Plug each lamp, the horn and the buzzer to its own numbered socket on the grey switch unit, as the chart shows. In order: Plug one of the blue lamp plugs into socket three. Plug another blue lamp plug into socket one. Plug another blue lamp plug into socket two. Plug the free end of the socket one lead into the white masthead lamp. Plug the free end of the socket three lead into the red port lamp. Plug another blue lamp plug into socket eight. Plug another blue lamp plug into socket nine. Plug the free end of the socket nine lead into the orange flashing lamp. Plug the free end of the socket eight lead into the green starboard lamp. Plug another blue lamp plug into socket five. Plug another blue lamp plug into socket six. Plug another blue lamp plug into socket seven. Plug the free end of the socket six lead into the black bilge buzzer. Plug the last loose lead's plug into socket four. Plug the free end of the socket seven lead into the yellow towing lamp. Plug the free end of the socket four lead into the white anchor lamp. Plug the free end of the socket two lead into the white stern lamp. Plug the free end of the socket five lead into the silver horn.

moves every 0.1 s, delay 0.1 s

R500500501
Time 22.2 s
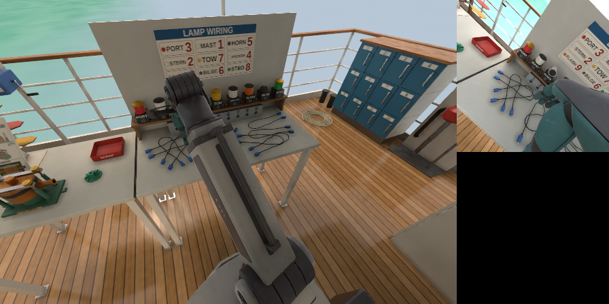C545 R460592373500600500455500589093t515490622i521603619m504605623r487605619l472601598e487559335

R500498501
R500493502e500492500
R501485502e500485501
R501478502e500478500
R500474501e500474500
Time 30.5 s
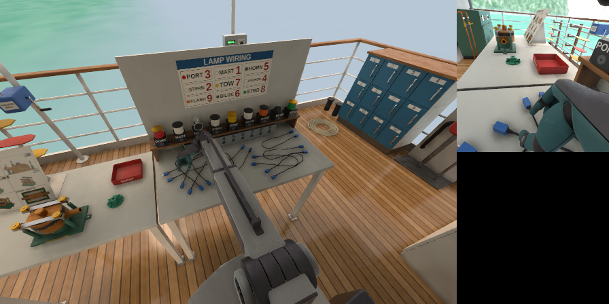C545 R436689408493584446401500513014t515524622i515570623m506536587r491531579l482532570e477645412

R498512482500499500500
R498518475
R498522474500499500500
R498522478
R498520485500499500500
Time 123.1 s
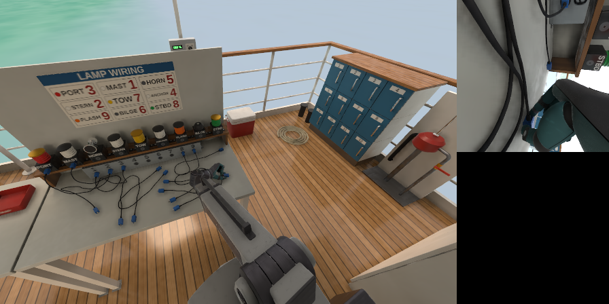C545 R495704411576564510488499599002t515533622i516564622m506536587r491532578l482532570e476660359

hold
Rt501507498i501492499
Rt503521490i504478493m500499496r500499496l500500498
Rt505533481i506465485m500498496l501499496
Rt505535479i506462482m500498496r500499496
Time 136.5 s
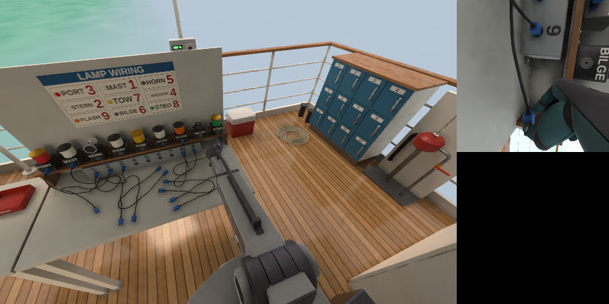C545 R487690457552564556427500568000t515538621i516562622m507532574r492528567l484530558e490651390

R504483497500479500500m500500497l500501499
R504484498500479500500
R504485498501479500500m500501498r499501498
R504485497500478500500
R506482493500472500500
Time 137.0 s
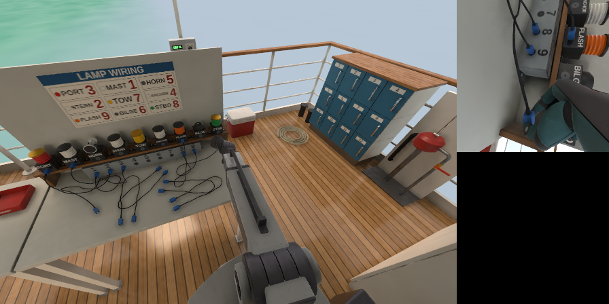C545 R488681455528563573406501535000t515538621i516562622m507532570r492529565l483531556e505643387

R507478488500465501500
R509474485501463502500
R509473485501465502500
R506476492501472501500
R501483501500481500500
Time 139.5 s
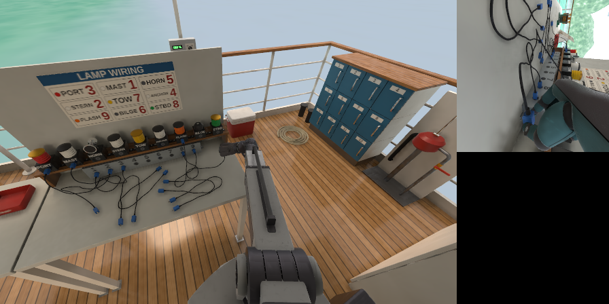C545 R492688444473563573406500465000t515538621i516562622m507533570r492529564l483531556e531648395

R500531499
R500522500
R500513500
R500506500
hold
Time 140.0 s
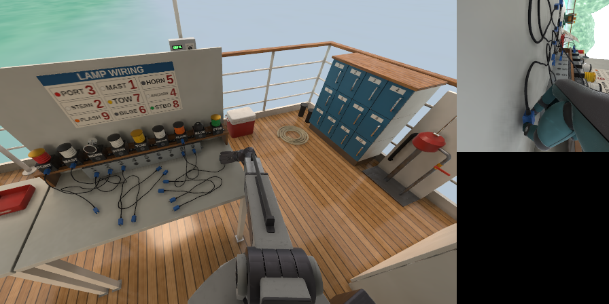C545 R492703443473564572406500465000t515538621i516562622m507533570r492529564l483531556e531661395

hold
R500499501t505528486i505471489
R500498501t501510496i501490497
Rt500499500i500501500r500499500
R500497500r500500501
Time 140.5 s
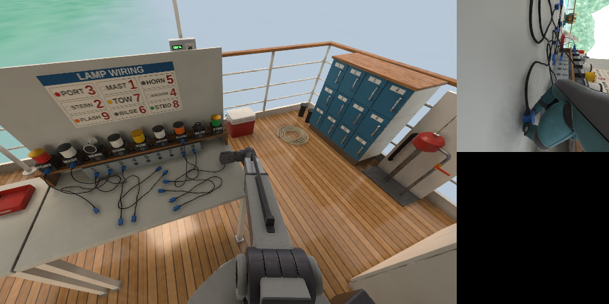C545 R492703443473564572406500465000t515537622i516563622m507533570r492529564l483531556e531660395

R501491498t500499500r500501500
R501484495499502500500i500499500r500501499
R500484493495511499500t500498499i500502500r500500499
R499487493490521498500t500491499i500507500m500500504r500500503l500499503
R498491495487528498500t500486499i500511500m500501505r499501505l500500505
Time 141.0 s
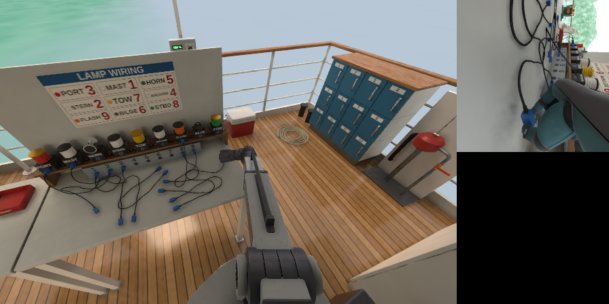C545 R493697441482568571403499475000t515534621i516565623m507533570r492529565l483531556e530655391

R497493498485531499500t499490500i499508500m500502511r499501506l499500510
R497494500485532501500t500496501i499502500m500501506l500501506
R498495500485533502500m500500508r500501503l500500506
R498495500485533504500i500497501m499501506r500501503l501500505
R498495501486533507500i500497500r500501503
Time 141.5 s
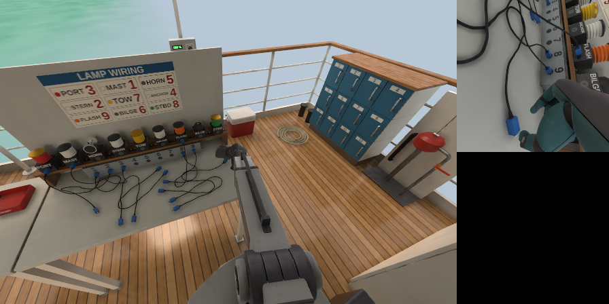C545 R493694438516586549405500532014t515524622i515573623m507533581r491530573l482531565e517646384

R499496501487533509500i500498500r500501503
R500497501487533510500m500501502r500500502l500501502
R501497501488533511500m500501502
R501497500490533512500m500501502r500500501
R502497500492533513500l500501501
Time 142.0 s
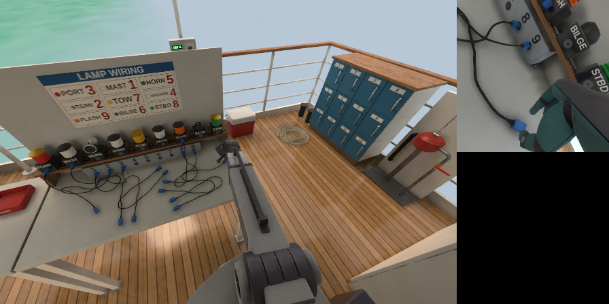C545 R493693437519597514441500580014t515524622i515571623m506535586r491531578l482531569e509640386

R503497500494533515500m500501501l500501502
R503497499496533516500
R503498498497532516500
R502498497499532516500
R502498497501533515500
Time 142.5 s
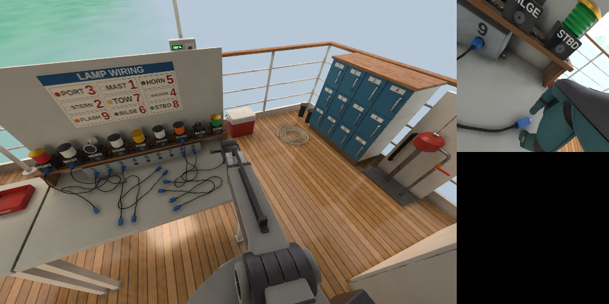C545 R494691436494600500497499600014t515524622i515571623m506536587r491532579l482532570e507638384

R503498496503533515500
R503499496505533515500
R502499495507533515500
R501499495508532514500
R501499494510532513500
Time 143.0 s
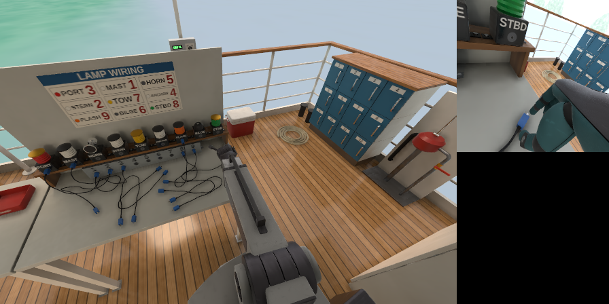C545 R495690434471594519555499584014t515524622i515571623m506536587r491532579l482532570e504640376

R501499494511533512500
R500499493512533510500
R499499493513531508500
R500497491512526505500
R501497489508519503500
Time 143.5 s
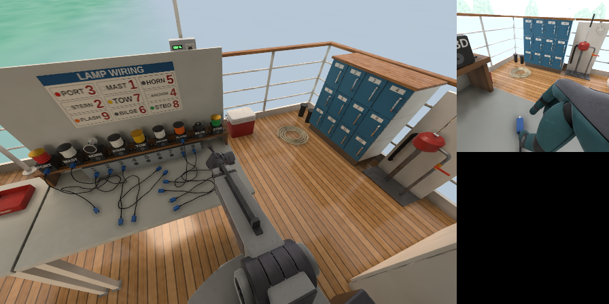C545 R495689431476580555591500540014t515524622i515571623m506536587r491532579l482532570e494645368

R502498489504510502500
R502500492
R501500496
hold
hold
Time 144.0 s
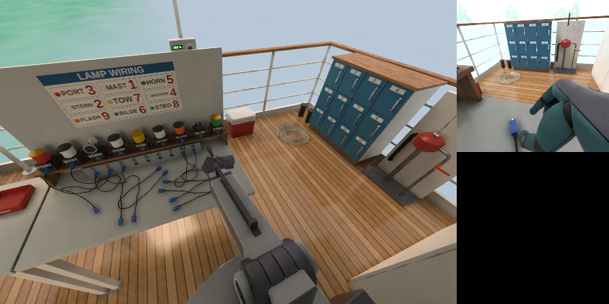C545 R496688427481576562596500528014t515524622i515571623m506536587r491532579l482532570e490646364

hold
R495500500500502500500
R489499500499506499500
R487499501498515499500
R489499502496526500500
R491500502495532500500
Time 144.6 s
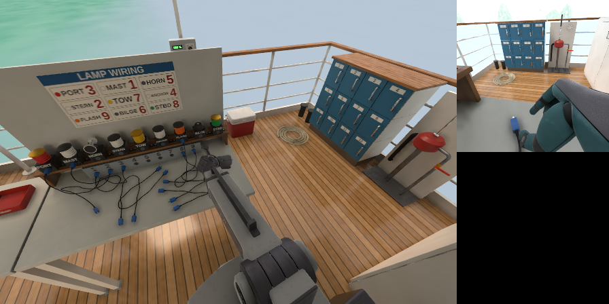C545 R493687427489577563598500518014t515524622i515571623m506536587r491532579l482532570e483645366

R491500502495534500500
R492500502496534501500
R492500503496533501500
R492500503496530502500
R493501503496524502500
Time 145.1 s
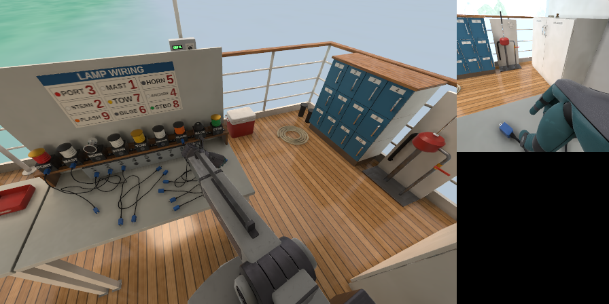C545 R490687427523582553592501460014t515524622i515571623m506536587r491532579l482532570e464644387

R493502503497514501500
R493503503
R495502502500501500500
hold
hold
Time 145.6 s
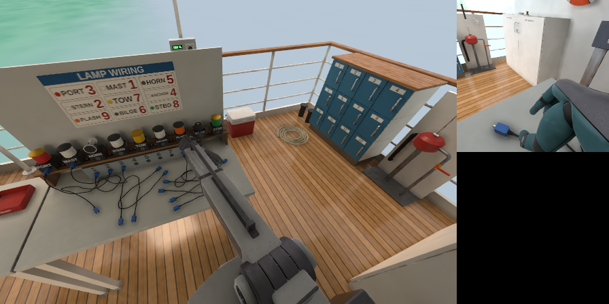C545 R486688427533584544580500440014t515524622i515571623m506536587r491532579l482532570e459644398

hold
R506507508
R511515516
R515522521
R516525521
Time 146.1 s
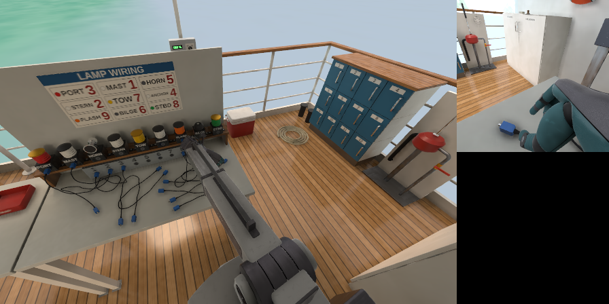C545 R489692431533584544580500440014t515524622i515571623m506536587r491532579l482532570e460647401

R513524518
R509520512500501500500
R505515506
R502509503
hold
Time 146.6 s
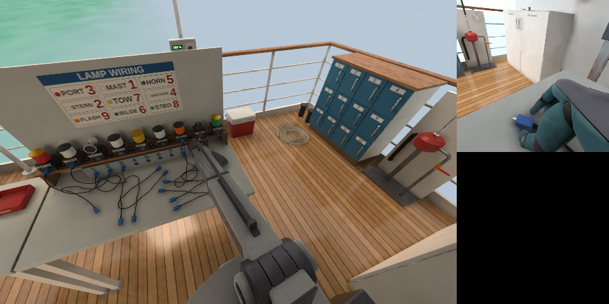C545 R494702438533584543579500439014t515524622i515571623m506536587r491532579l482532570e464657409

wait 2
Rt500503500i500498500
Rt500505500i500497500
Ri500497500
Rt500505500i500496500
Rt499504500i500496500
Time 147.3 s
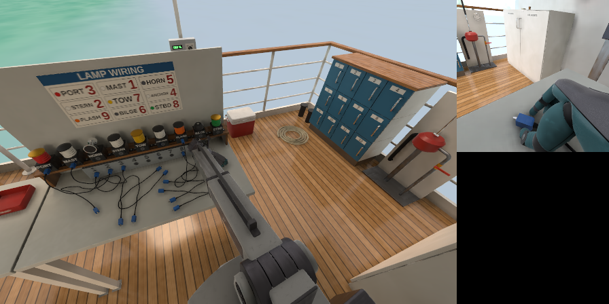C545 R494703438533584543579500439009t515528622i515568623m506536587r491532579l482532570e465658409

Rt500504500i501496500
Rt500504500i501496499
Rt500504500i501495499
Rt500504500i500498500
Rt501506498r500500499
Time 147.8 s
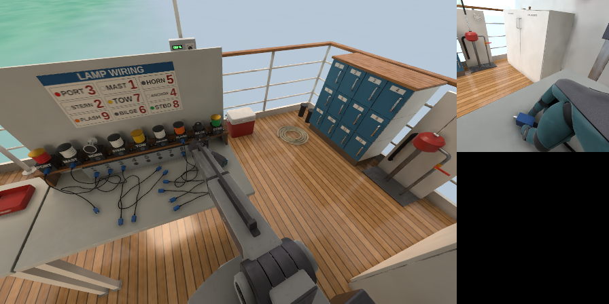C545 R494703438533584543579500439001t515533622i516562622m506536587r491532579l482532570e465658409

Rt502520491i502484495m500499496r500499496l501500498
Rt504531482i505469487m500498496l501499496
Rt505533480i507464483m500498496r500499496l502499496
Rt505532481i507463483m500498496r500499496l502499496
R500496501m500498496r500499496l502500496
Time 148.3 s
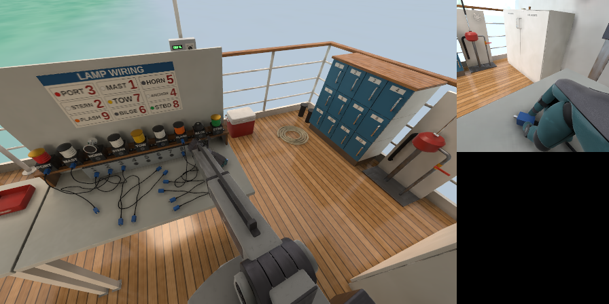C545 R494703438533584543579500439000t515538620i517562622m506535583r492531575l483531567e465658409

R500488501t505531482m501499496r500499496l501499496
R500478503500495500500m501499496r500499496l501499496
R500467507500486500500m500499496r500499496l500500497
R500463511499477500500m500499496r500499496
R500464513499470500500m500499496r500499496l500500498
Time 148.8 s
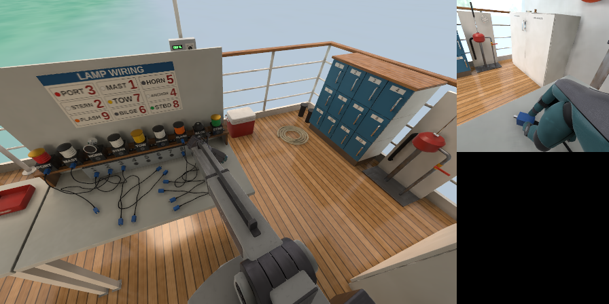C545 R494694440529584546584500446000t515538621i516562622m507533578r492529570l484530561e465650407

R500466514500467500500m500499496r500499496l500500498
R500467513500466500500
R501467512500465500500m500500497r500500496l500501499
R502466513500466500500
R500471517500471500500
